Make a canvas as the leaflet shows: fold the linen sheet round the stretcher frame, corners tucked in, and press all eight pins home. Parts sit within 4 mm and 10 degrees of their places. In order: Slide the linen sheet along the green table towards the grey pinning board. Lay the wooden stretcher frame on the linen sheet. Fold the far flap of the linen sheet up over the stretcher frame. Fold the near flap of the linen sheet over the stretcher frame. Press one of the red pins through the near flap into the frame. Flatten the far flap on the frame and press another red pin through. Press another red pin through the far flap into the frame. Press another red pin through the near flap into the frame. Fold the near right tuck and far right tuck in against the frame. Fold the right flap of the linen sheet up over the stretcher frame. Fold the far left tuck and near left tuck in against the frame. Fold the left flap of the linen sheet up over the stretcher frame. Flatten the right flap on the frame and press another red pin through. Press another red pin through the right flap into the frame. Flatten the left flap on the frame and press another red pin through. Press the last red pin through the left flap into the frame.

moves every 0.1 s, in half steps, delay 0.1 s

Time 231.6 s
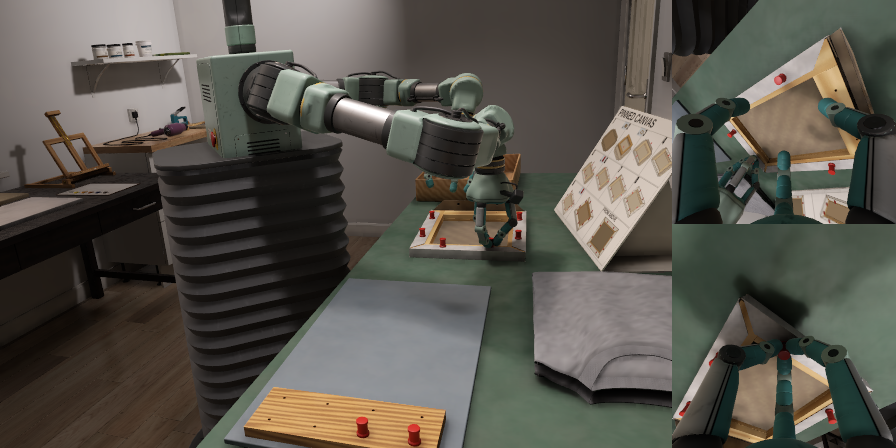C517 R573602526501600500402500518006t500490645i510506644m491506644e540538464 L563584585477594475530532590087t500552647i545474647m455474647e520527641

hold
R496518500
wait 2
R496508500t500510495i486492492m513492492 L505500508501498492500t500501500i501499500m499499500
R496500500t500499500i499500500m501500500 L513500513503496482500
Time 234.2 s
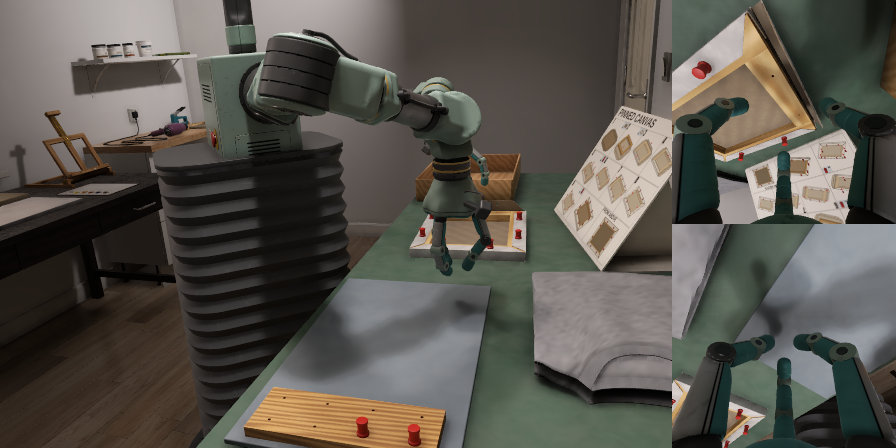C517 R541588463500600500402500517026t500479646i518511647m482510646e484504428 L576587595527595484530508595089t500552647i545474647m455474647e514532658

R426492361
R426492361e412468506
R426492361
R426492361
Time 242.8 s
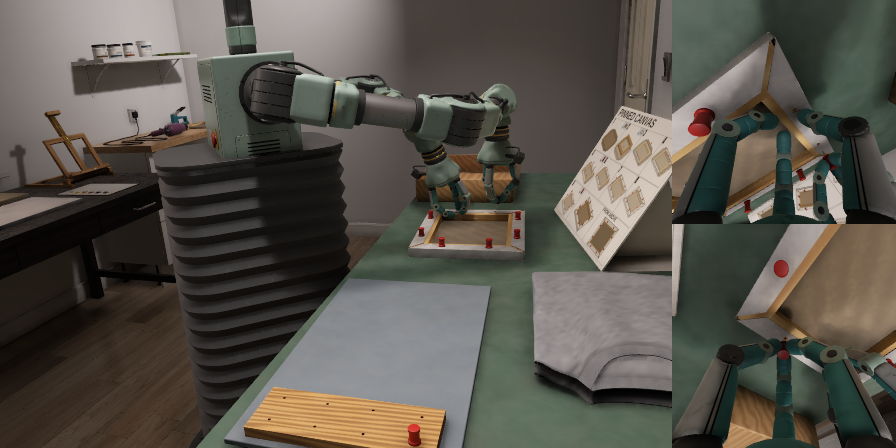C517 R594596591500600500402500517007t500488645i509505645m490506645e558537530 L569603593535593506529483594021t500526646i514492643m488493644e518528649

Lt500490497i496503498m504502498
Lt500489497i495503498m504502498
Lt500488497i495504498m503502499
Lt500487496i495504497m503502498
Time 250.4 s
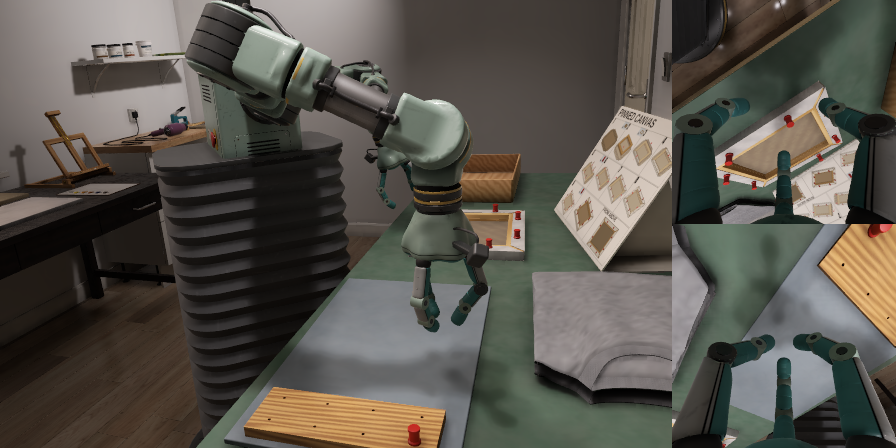C517 R527586413500600501402500518026t500479646i518510647m482510647e466495428 L539590591534594504530485594087t500552647i545474646m456475647e515519657

R444494358
R444496360
R449508369
R454524383
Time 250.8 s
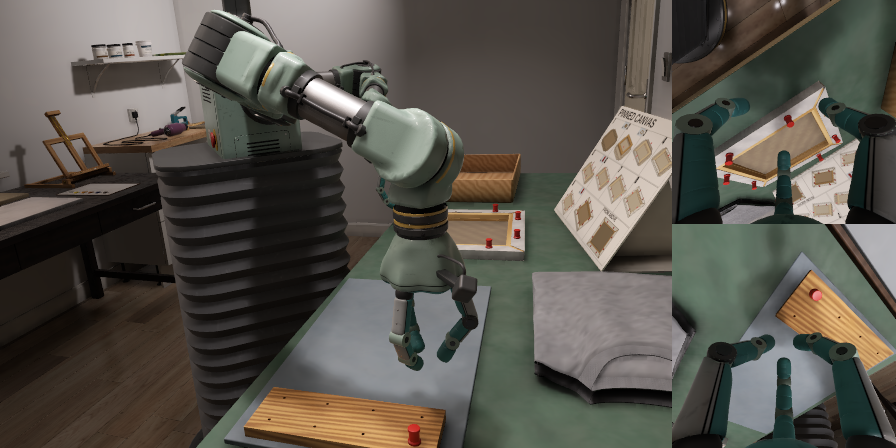C517 R519586391500600501402500518026t500479646i518510647m482510647e466498428 L539589591534594504530485594087t500552647i545474646m456475647e515519657

R466544418
R479552451
R490542479
hold
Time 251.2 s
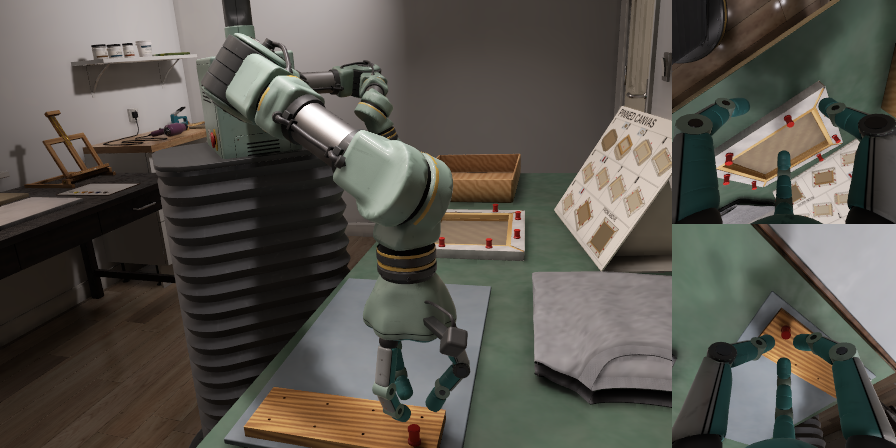C517 R514594377500600501402500517026t500479646i518510647m482510647e472506427 L539590591534594504530485594087t500552647i545474646m456475647e515519657

hold
hold
hold
hold
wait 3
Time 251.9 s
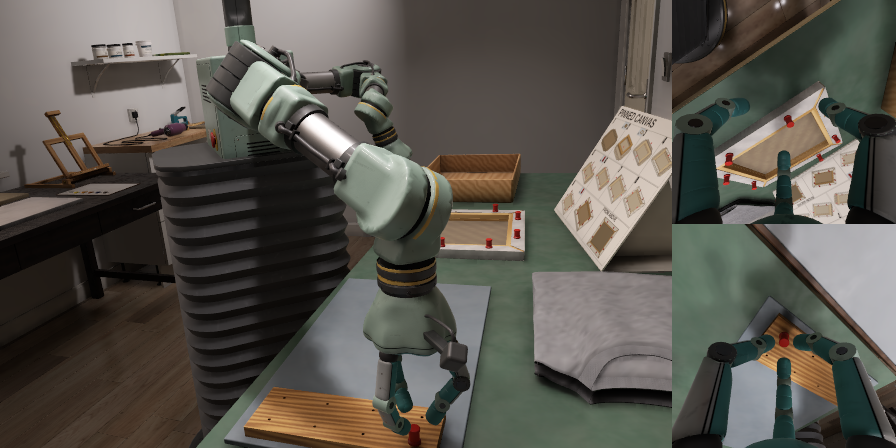C517 R514595377500600500402500517026t500479646i518510647m482510647e472507426 L539590591534594504530485594087t500552647i545474646m456475647e515519657

R496496504
hold
hold
R496498504
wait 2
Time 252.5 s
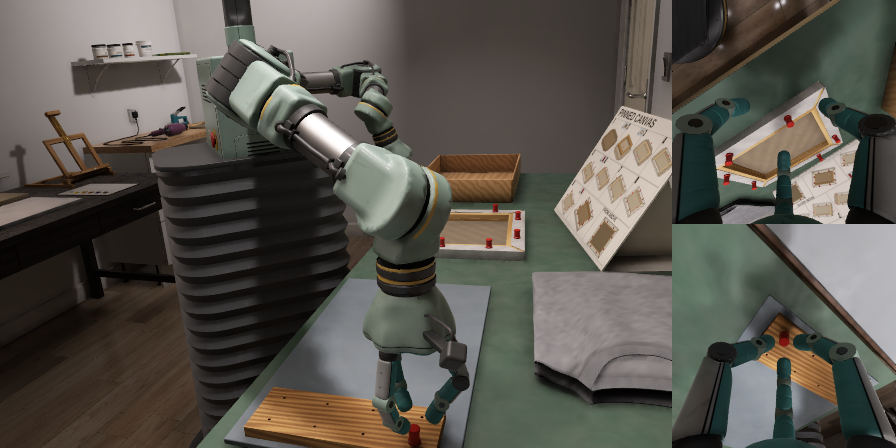C517 R514595377500600500402500517026t500479646i518510647m482510647e472507426 L539589591534594504530485594087t500552647i545474646m456475647e515519657

hold
R498510502
R498522502t500504500i496498500m504498500
R498532502t500511500i490495500m509495500
R498530502t500504499i494497498m506497498e510526499
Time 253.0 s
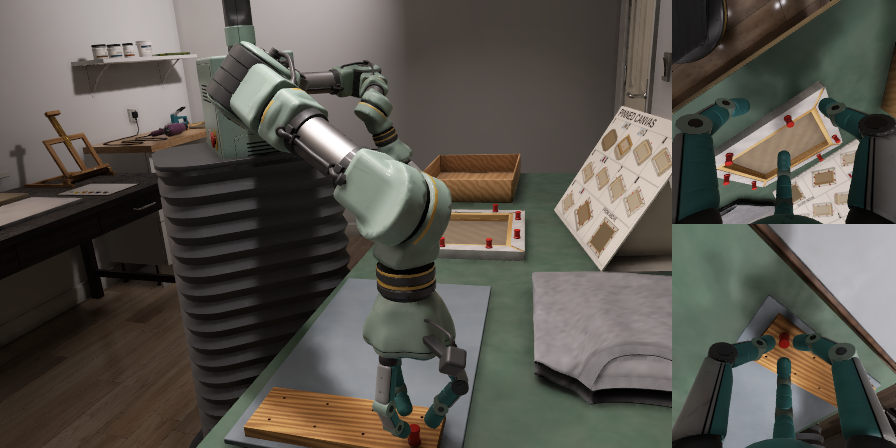C517 R514598377500600500402500517018t500484647i515509647m485509647e472509426 L539589591534594504530485594087t500552647i545474646m456475647e515519657

R498520502t500502500i498499500m502499500e508520499
R496510502t500502499i498498499m502499499e504514500
Rt500508497i491495496m508495496e506508500
Rt500510495i487493493m512493493
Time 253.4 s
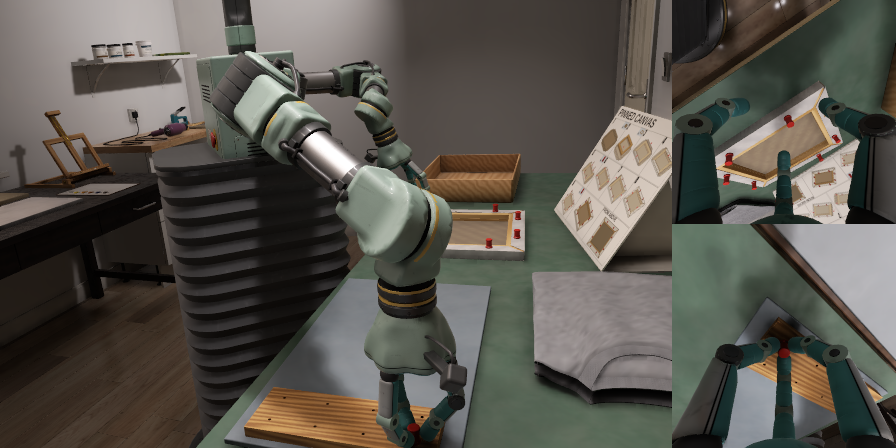C517 R514601377500600500402500517011t500487646i512507646m489507646e473511426 L539590591534594504530485594087t500552647i545474646m456475647e515519657

Rt500510495i488493493m512493493 L498498502
Rt500511495i486492492m514492492
hold
hold
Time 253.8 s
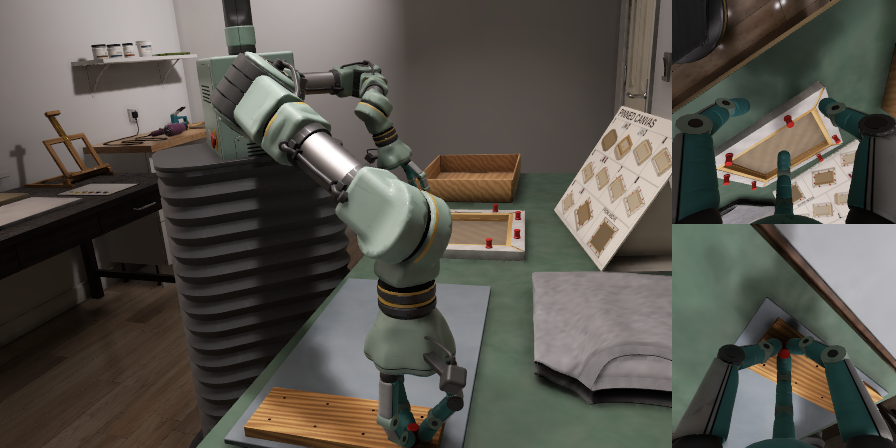C517 R514601377500600500402500517007t500488646i510506645m490506645e473511426 L539590591534594504530485594087t500552647i545474646m456475647e515519658

R498478502
R498458504
R502434522
R505422546
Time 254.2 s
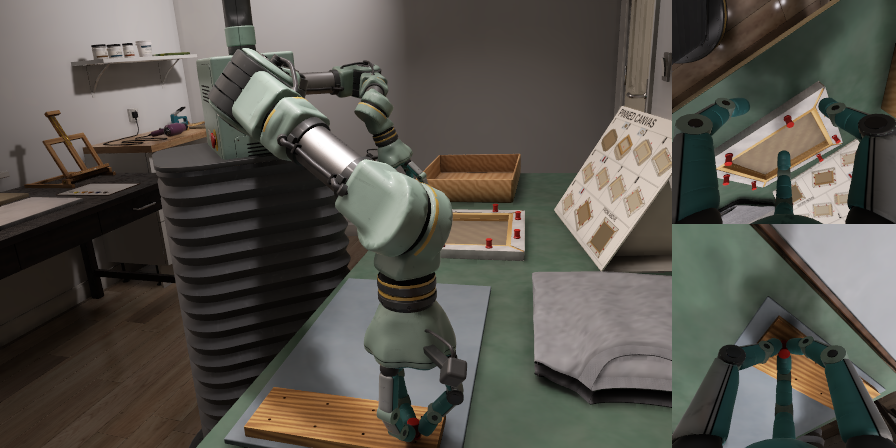C517 R514598377500600500402500517007t500489646i510506646m490506645e472510426 L539590591534594504530485594087t500552647i545474646m456475647e515519658

R514432585e452440507
R520450617
R526470639
R529480648
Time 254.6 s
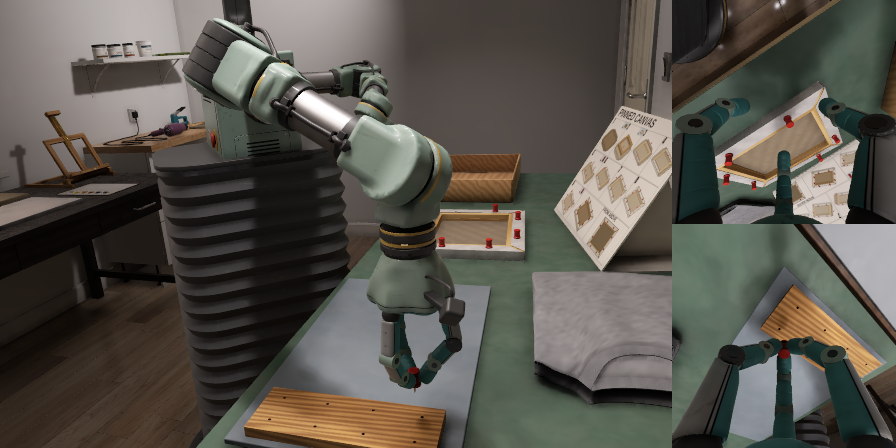C517 R517588392500600500402500517007t500489646i510506646m490506645e464498428 L539590591534594504530485594087t500552647i545474646m456475647e515519658

R529482652
R529484654e492474507
R529484654e500484504
R529486652
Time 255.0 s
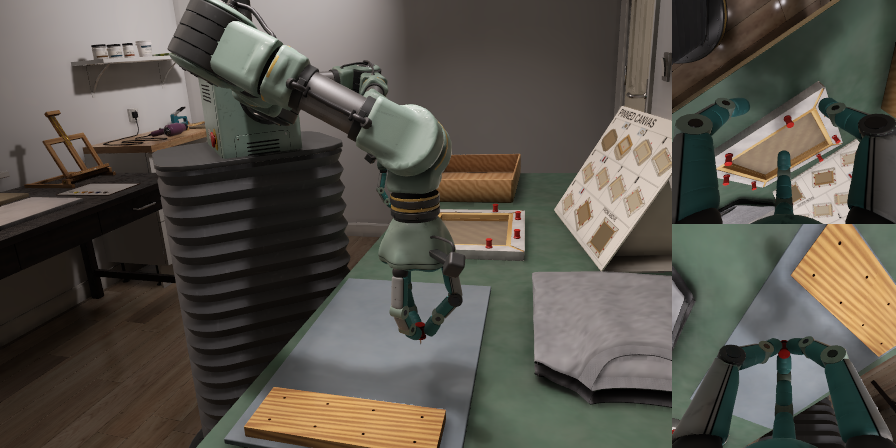C517 R522586416500600500401500517007t500489646i510506646m490506645e461493429 L539590591534594504530485594087t500552647i545474646m456475647e515519657

R531490652
R533492652
R535496652
R537498652e566526493
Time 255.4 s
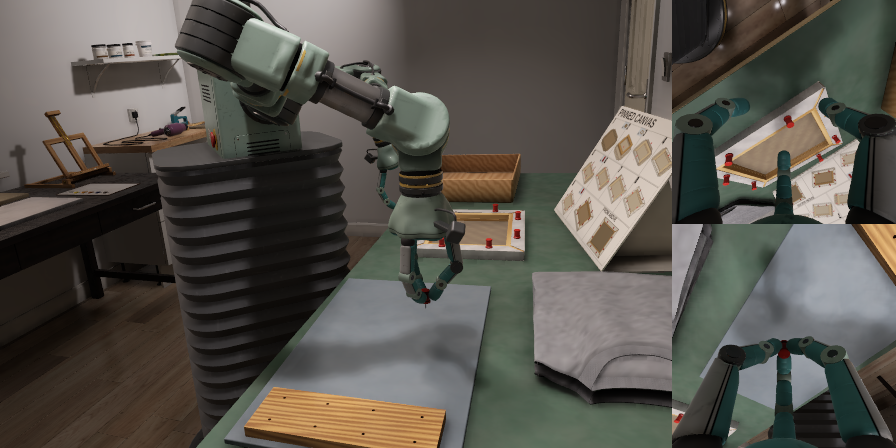C517 R526585436500600500402500517007t500489646i510506646m490506645e464492429 L539590591534594504530485594087t500552647i545474646m456475647e515519657

R535498650e576540493
R537500650
R537498650
R537498652
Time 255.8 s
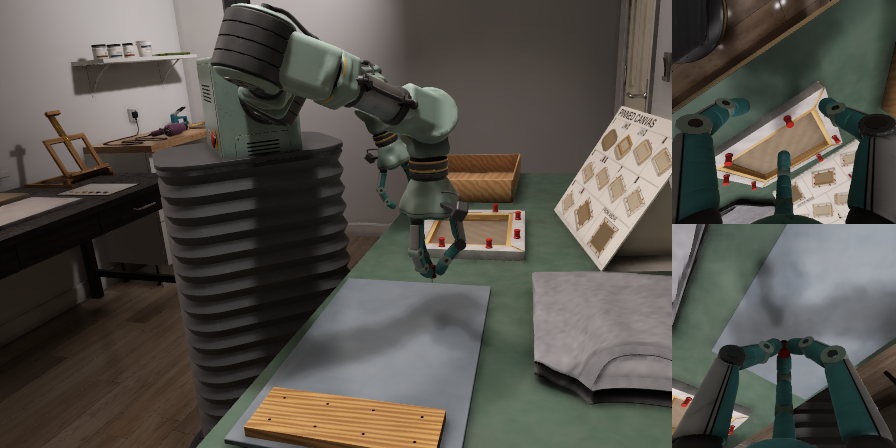C517 R532585459500600500402500517007t500489646i510506646m490506645e474496428 L539590591534594504530485594087t500552647i545474646m456475647e515519657

R535498652
R535498652
R537500650
R537500650
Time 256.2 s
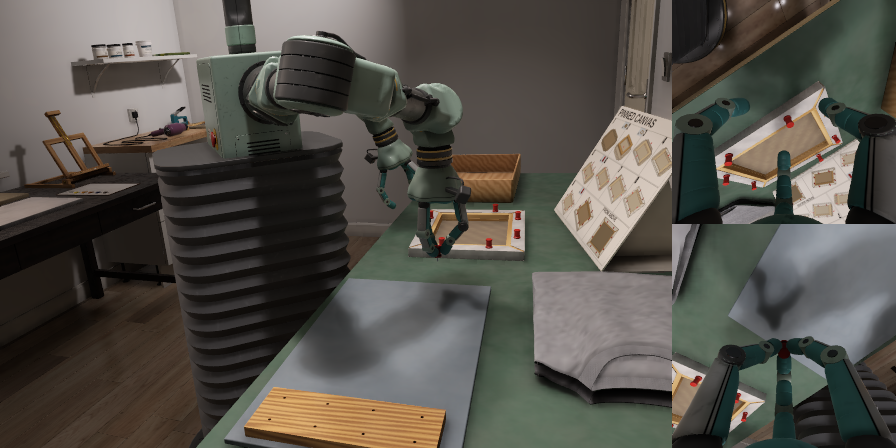C517 R539586485500600500402500517007t500489646i510506646m490506645e497510431 L539590591534594504530485594087t500552647i545474646m456475647e516519657

R537500650
R537498652
R535498652i487491491
R537498652
